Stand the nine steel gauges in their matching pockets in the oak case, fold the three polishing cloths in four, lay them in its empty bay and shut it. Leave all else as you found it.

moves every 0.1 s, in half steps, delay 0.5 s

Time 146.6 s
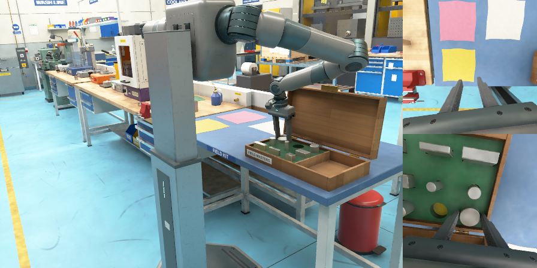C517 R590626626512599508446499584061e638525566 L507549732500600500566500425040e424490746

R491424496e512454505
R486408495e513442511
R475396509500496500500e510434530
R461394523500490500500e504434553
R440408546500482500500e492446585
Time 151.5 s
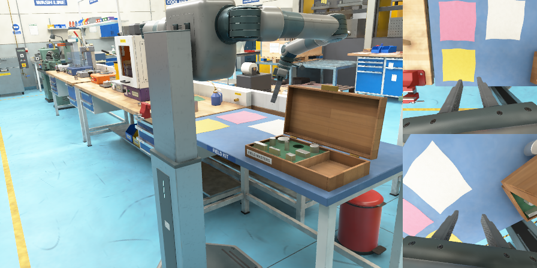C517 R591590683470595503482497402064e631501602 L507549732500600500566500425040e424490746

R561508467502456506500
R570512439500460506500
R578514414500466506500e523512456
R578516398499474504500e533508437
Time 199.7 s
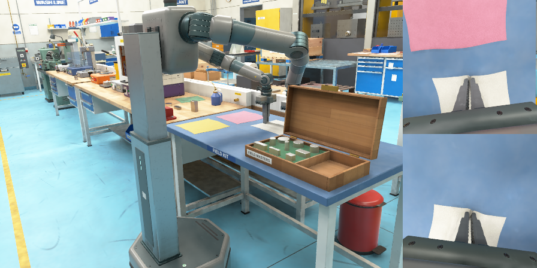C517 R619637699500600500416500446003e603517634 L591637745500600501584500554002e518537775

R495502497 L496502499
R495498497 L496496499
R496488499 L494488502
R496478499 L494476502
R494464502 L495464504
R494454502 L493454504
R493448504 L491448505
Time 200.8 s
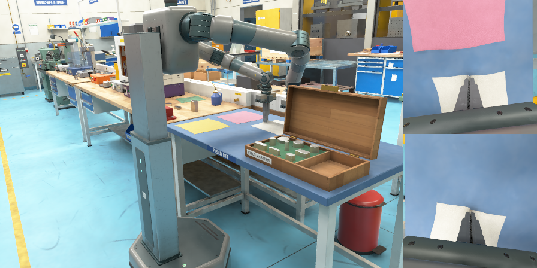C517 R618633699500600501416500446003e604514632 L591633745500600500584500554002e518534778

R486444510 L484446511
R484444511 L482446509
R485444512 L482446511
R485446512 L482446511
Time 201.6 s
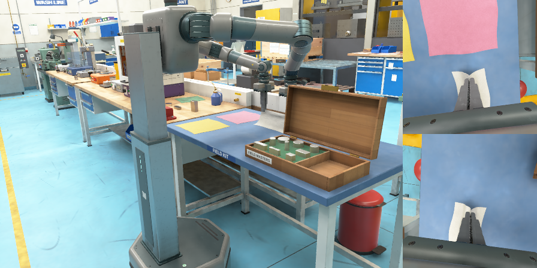C517 R615616702500600501416500446003e606503630 L587616747500600500584500554002e516525787

R493478504 L491478505
hold
R496492501
Re499494513
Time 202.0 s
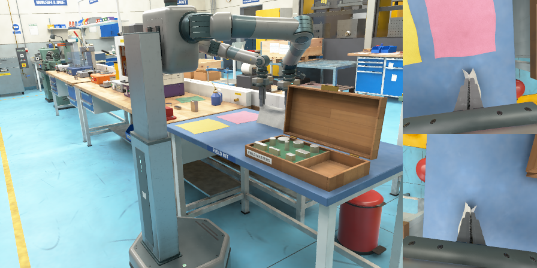C517 R614609704500600501416500446003e606499630 L585609749500600500584500554002e514521791

hold
hold
hold
hold
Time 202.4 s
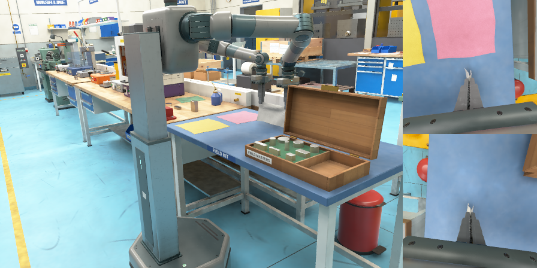C517 R613607705500600501416500446003e606497630 L585607749500600500584500554002e514519792

hold
hold
hold
hold
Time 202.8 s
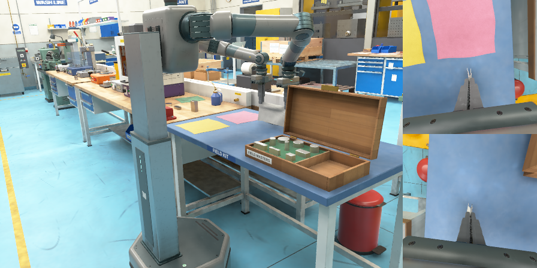C517 R613607705500600500416500446003e606496631 L585607749500600500584500554002e514519792

R494500500 L494500500
R493504498 L493502498501500498500
R488510495501500498500 L488508495
R483514492 L485514492503500495500
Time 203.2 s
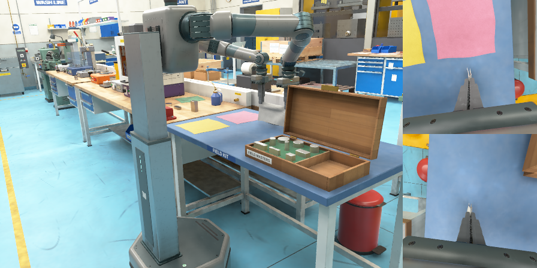C517 R613607705500600500416500446003e606496631 L585607749500600500584500554002e514519792

R478520487503502495500 L478522489502502493500
R475526486502502493500 L473526487504502493500
R471530483504500491500 L471530483506502490500
R466532480506500490500 L468530480506500490500
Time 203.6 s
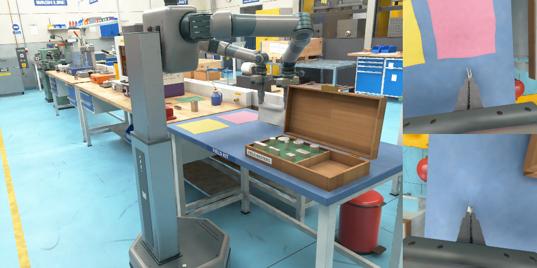C517 R613608704500600501416501446003e606497631 L584608749500600501584499554002e513519792

R463530479508500490500 L465530478506500490500
R463528477508500490500 L463528477507500488500
R462524475507500488500 L463524477507500488500
R460520476507500488500 L460520476508500485500
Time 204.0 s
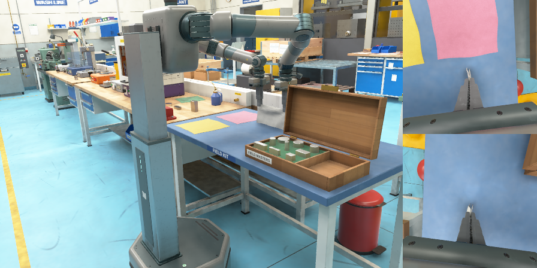C517 R610611703503600502416504446003e606498629 L581611747504600502584495554002e511521793

R458520474508500485500 L458520476508500485500
R458518476508500485500 L458518476508500485500
R460518476510500485500 L460518476508500485500
R461520478510500485500 L460520476510500485500
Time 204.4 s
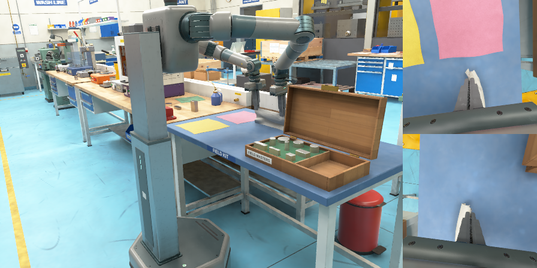C517 R605616699509599506416511447003e606501625 L576616744510599506584488553002e509525795

R463522477510500485500 L460522476510500485500
R463522479510500485500e494538479 L463522477510500485500
R466522480510500485500e493538483 L465524478510500485500
R466522480510500485500 L468524480510500485500
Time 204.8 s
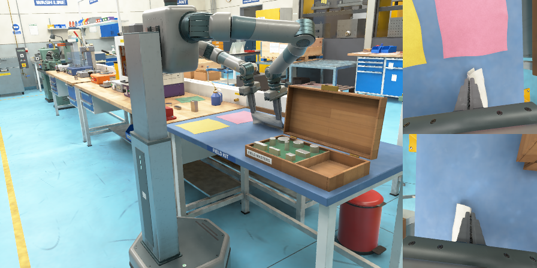C517 R599619695517598510417520447003e606505621 L570619740518598511583480552002e506528795

R468524482510500483500 L468524482510500485500
R468524482512500482500 L470524481510500483500
R471524483512500482500 L468526482510500483500
R468524482512500484500 L470524481510500483500
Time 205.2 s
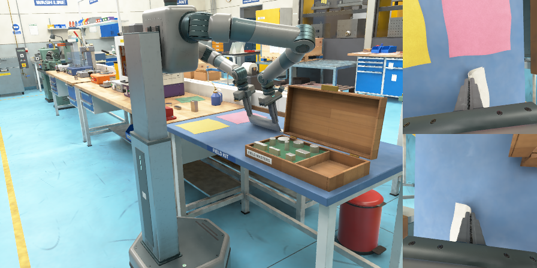C517 R593623692525596515419529449003e605511617 L565623737525595516581470551002e504533795

R470524481510500485500 L468524482512500484500
R468524482510500485500 L471524483512500484500
R471524483510500483500 L471524483510500485500
R473522485510500483500e476560482 L473522485510500485500
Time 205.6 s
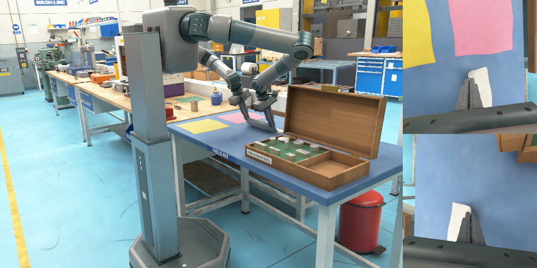C517 R588628689534592521423540451003e603518614 L560627733534591522577460549002e503539792

R475518486508500485500e475558476 L475520484508500485500
R478514489508500490500e476552473 L478516487507500488500e497522482
R483510492506500492500 L483512490e505508486
R488508493505500495500 L488506495503500495500e512496491
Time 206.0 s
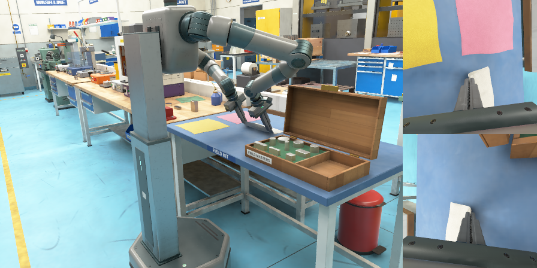C517 R584632686541587526426549453003e600527611 L555631731542587527574451546002e501545789

R493504496503500495500 L493504498e513492494
L496502499501500498500
L496500501
L496498501
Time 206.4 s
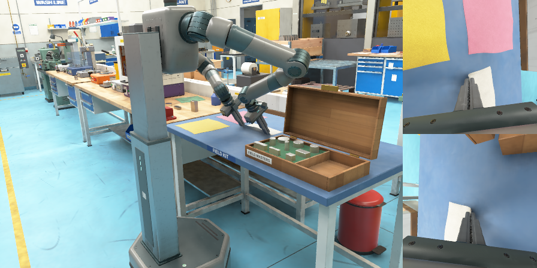C517 R581634684546584529429554455003e596535607 L553634729547583530571445544002e501550786

hold
hold
hold
R498496501500500500513 L498496501500500500514
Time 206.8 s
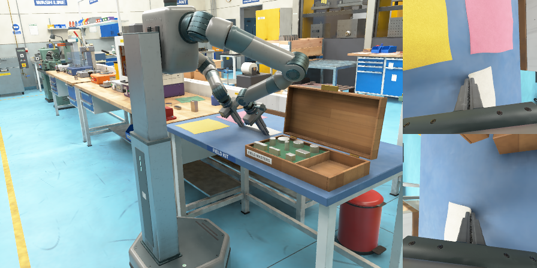C517 R581635684547583530430556456003e595537607 L552635728548583530570444544002e502549785

R498492501 L498492501
hold
hold
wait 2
R493496498 L493496498
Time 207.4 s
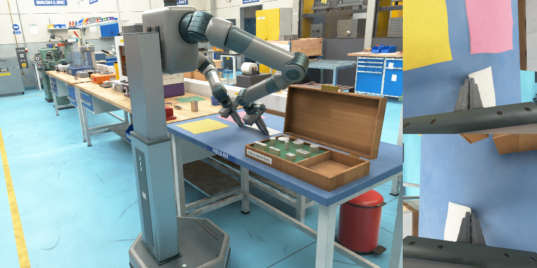C517 R581635684547583530430556455016e595537607 L552634729548583530570443544016e502549785

R491494496 L490496494
R483492490 L483492490
R475488486 L478490487
R468484482500502500500 L469484484
R461480480500502500504 L462480481e503500497
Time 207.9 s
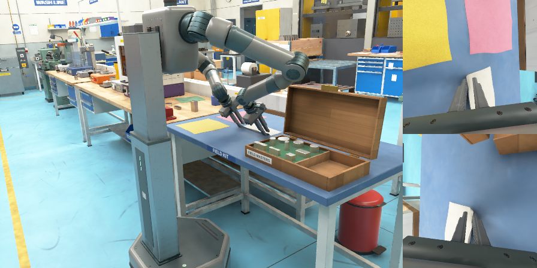C517 R581634684547583530430556455016e595537606 L552634729548583530570444544016e502549785

R460476482501508504500 L456472491497500503500
R463472487502514508503 L454462504494500508500
R472472497501522512500 L456454529491500513500
R481472505502526514504 L461448546490500517500
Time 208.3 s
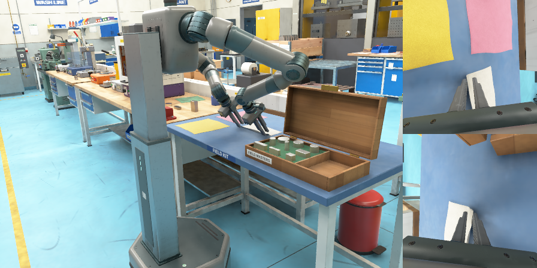C517 R578633682547583530430556455016e595537605 L550633727548583530570444544016e502549785

R487472514502530516500e506494521 L463444562489500520500
R488472516502532516503 L465440570487498522500
R488470518503532518500 L464438572485498523500
R488470518503532518504 L464436572485498523500
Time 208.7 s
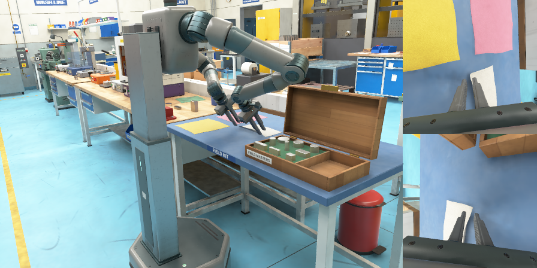C517 R573629679546584529427555459023e594538604 L544628726546584529571446545016e501547788

R490470517505534517500 L464436572485500523500
R490470517505534517504 L464436572485500523500e440406577
R488472518505534517500 L465440576485500523500e433404574
R488472516503532518504 L467442577487500520507e429410567
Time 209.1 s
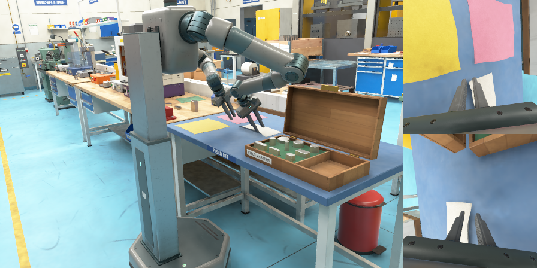C517 R571625682543588522416547474030e595538607 L538619736535591523577458549016e495536801

R488470518503532518500 L471452585489500520500e425418560
R488470518503532518504 L472460588488500518514e419426553
R490470517503534518500 L478472595490500515500
R490470517505534517504 L481478597491500513507
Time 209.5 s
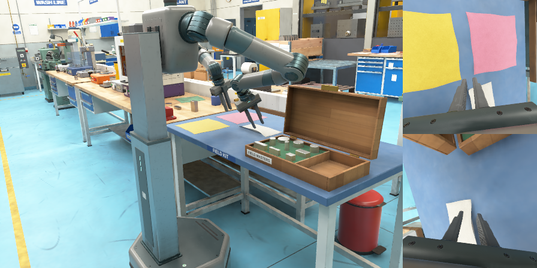C517 R569621684537591517408539491038e595538609 L532610748524596515581471551016e486522813

R490470517505534519500 L481484598493500512500
R488470518505532519504 L484486600492500510506
R488472518503532518500 L485486597492498510500
R488472518503530518500e506490513 L486486593494498510505
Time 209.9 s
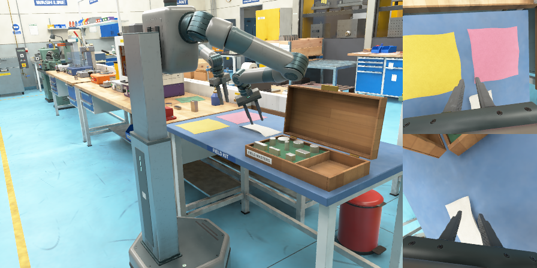C517 R568617687532594513405531505046e596537612 L529604760515598510583482553030e474510822

R490474515502528516500e506490513 L486488585494500510500
R492476515504526514504 L486490578496500509504
R492480510503524512500 L487490568496500507500
R492482510503520510500 L491490558498500507500e477482506
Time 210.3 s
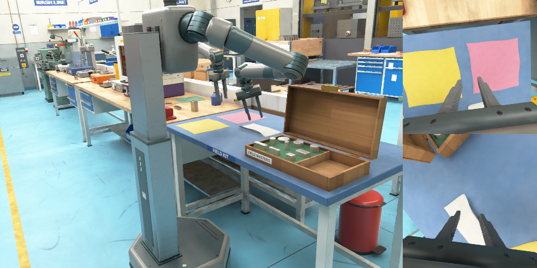C517 R567612690523597510405520526054e596537613 L526601777508600505584490553043e461504827

R494484508503516510500 L490492548497500505500e483484505
R493486506502512508500 L492494538497500505503
R497490503502510506500 L495494528
R496492501501508504503 L495496520
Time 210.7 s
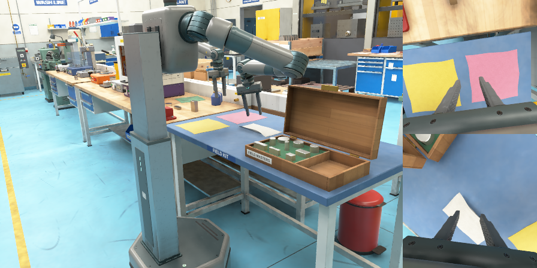C517 R565609692517598508408513538058e597536614 L524600788504600502584496554052e454501829

hold
hold
hold
hold
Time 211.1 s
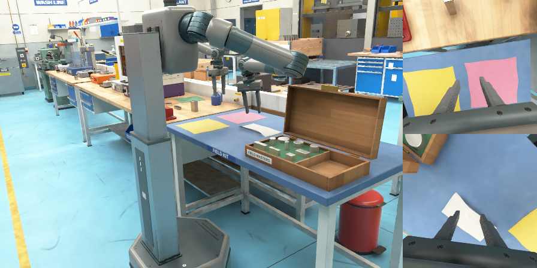C517 R565607694513599508412508546058e597536615 L523599796501600500584499554055e451499830

hold
hold
hold
hold
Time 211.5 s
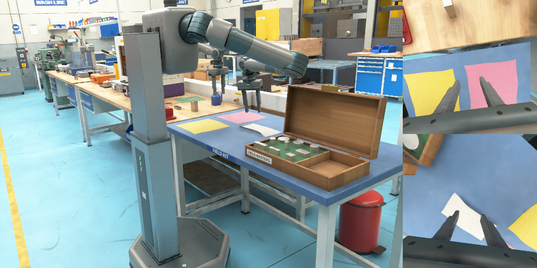C517 R564606694512599508413507549061e597536615 L523599798500600500584500554055e450499830

R499500496 L501498496
hold
R501500496
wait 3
R500502500500502500500
R501504504500504500500
R505512509499508502500
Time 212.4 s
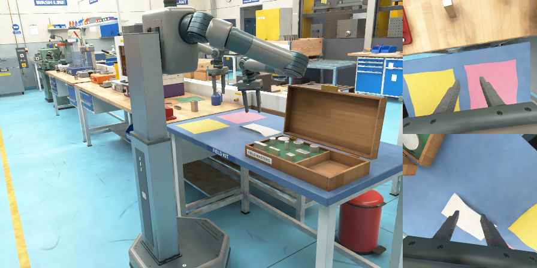C517 R565606694512599508413507549061e597536614 L523599798500600500584500554055e451499830

R509518516499514504500
R515526523498520507500
R518532528498524507500
R522538535498530507500
R524544541498534509500
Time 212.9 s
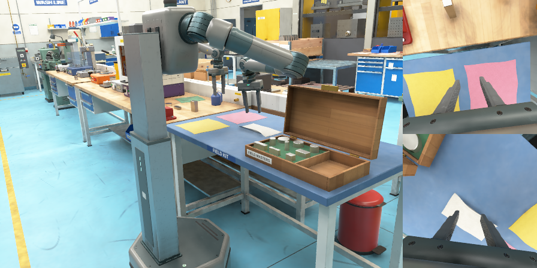C517 R565607695512599507414507550061e597536615 L523599798500600500584500554055e451499830

R524548543497536511500e485522537
R527550545497538511500e484524540
R527550546497538511500e484524542
R527554545498538509500e483528542
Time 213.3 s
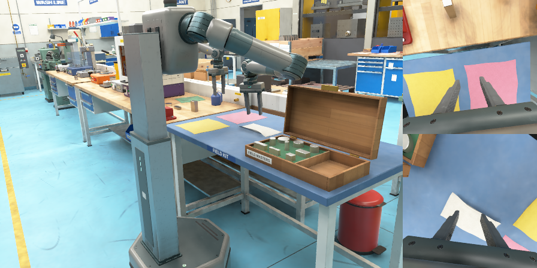C517 R568612699509599505420505560061e596539618 L523599798500600500584500554055e451499830

R523560539498532507500
R519564530500524506500
R511564518499516504500
R504558507501508502500
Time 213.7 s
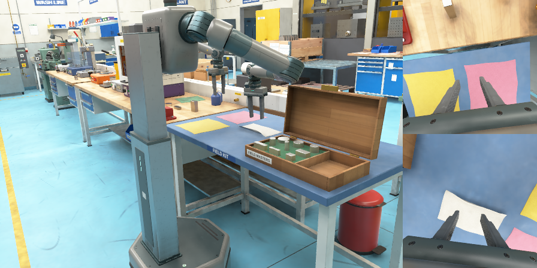C517 R572621707503600501435501576061e594543624 L523599798500600500584500554055e451498830

R501546502
R499532498
R499518498
R499508498
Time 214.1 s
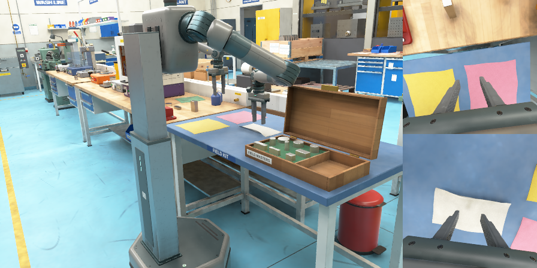C517 R575629712499600499445500584061e591548629 L523599798500600500584500554055e451498830

hold
hold
hold
hold
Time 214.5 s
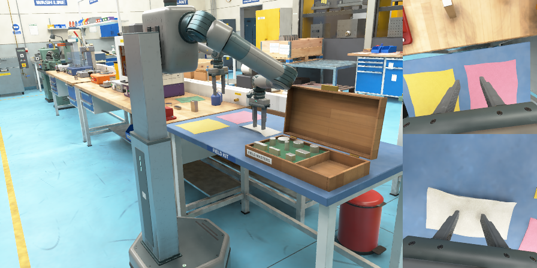C517 R575635712499600500446500584061e589551630 L523599798500600500584500554055e451498830

R499500498
R499504498
R499506498
R499508498
R499508498
R499508498500500500490
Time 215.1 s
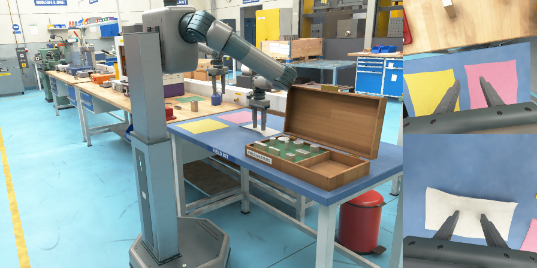C517 R575636712499600500446500584061e589551630 L523599798500600500584500554055e451498830

R499510496500500500490
R499508496500500500497
R499506496
hold
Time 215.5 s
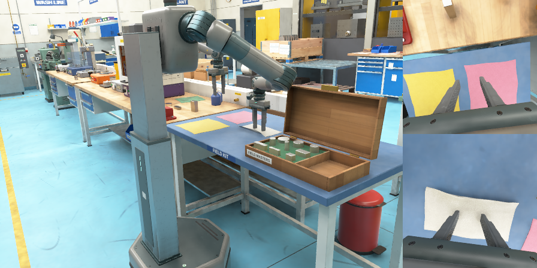C517 R575637712499600500446500584059e588551630 L523599798500600500584500554055e451498830

hold
R499504496500500500490
R499504496500500500490
R499506496500500500497
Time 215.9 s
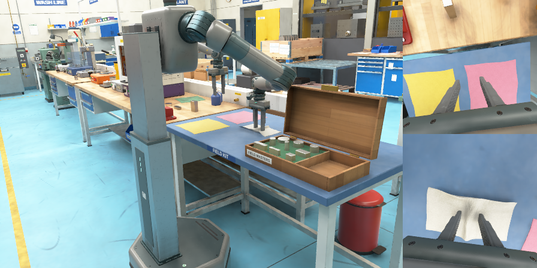C517 R575637712500600500446500584048e588551630 L523599798500600500584500554055e451498830

hold
R499504496500500500490
hold
R499506496500500500497
hold
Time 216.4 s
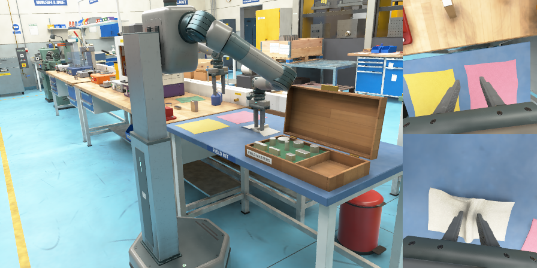C517 R575637712500600500446500584035e588551630 L523599798500600500584500554055e451498830

R499504496500500500490
hold
R499506496500500500497
hold
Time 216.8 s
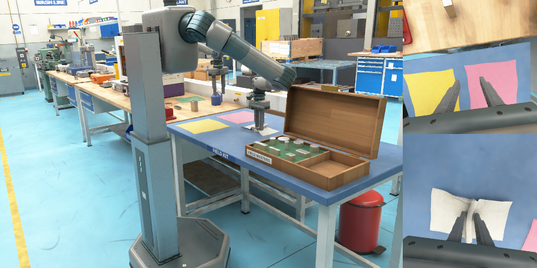C517 R575637712500600500446500584023e588552630 L523599798500600500584500554055e451498830

R499506496500500500493
R499504496500500500493
R499504496500500500495
R499506496500500500495
R499506496500500500495
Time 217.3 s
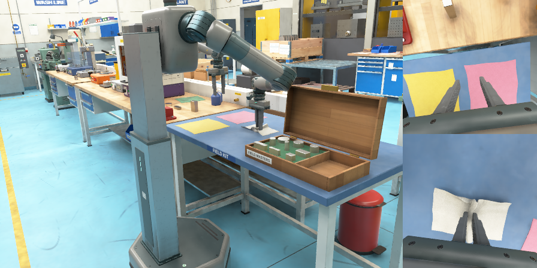C517 R575637712500600500446500584014e588552630 L523599798500600500584500554055e451498830

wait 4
R499502496
R499496496
R499488496
R499476496
R499462496
R497452497
R499444496
R499438498
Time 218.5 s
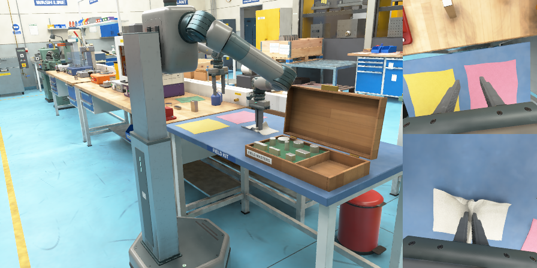C517 R575637712500600500446500584010e588552630 L523599798500600500584500554055e451498830

R499436496
R496436495
R494434493 L499498496
R491434490
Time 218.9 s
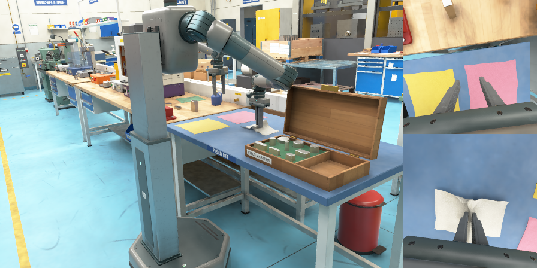C517 R575632712500600500446500584010e590549629 L523599798500600500584500554055e451498830

R488436487e516470498
R485438483e517470495
R482440480
R477442477
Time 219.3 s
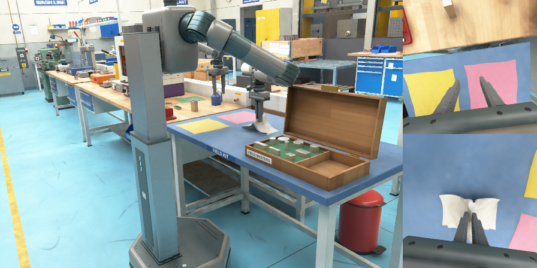C517 R575622712500600500446500584010e592545629 L523599798500600500584500554055e451498830

R475442476
R475444476
R474446474
R477450475
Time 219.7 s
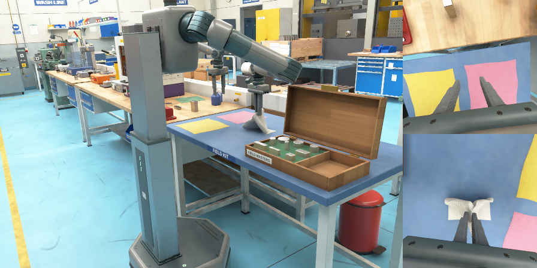C517 R573612710500600500446500584010e595541627 L523599798500600500584500554055e451498830

R482456478
R485464481
R488472487
R491480490
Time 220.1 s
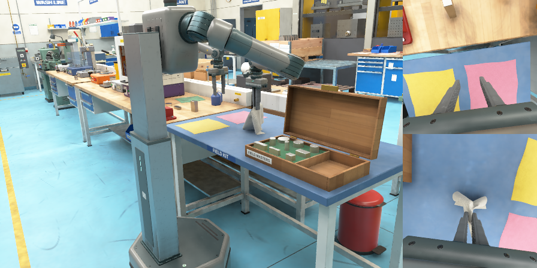C517 R570604707500600500446500584010e596538626 L523599798500600500584500554055e451498830

R492488494
R495494495
hold
hold
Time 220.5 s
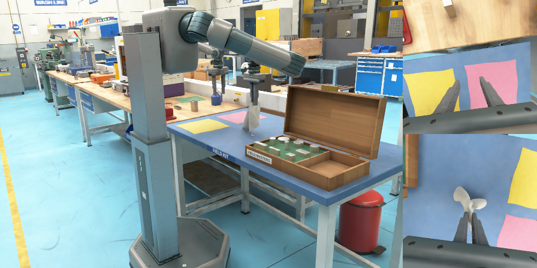C517 R567597704500600500446500584010e597536625 L523599798500600500584500554055e451498830

hold
hold
hold
hold
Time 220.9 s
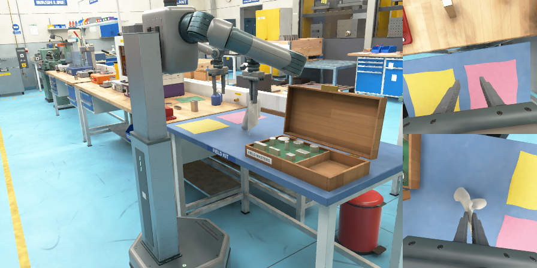C517 R566595703500600500446500584010e597535625 L523599798500600500584500554055e451498830

hold
L499498496500502500500
L501500496500506500500
L502502491502512499500
L503506489502518499500
L504508484504524499500
L505510482504530499500
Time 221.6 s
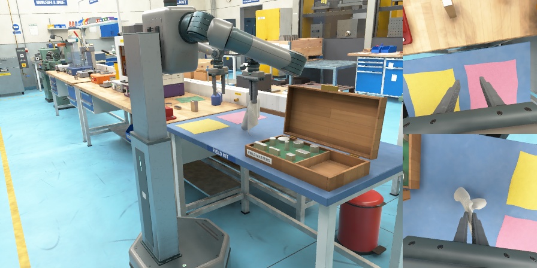C517 R566595703500600500446500584010e597535625 L523599798500600500584500554055e451498830

L507512479504536499500
L508514477504542499500
L508514475504544499500
L508514475506544498500
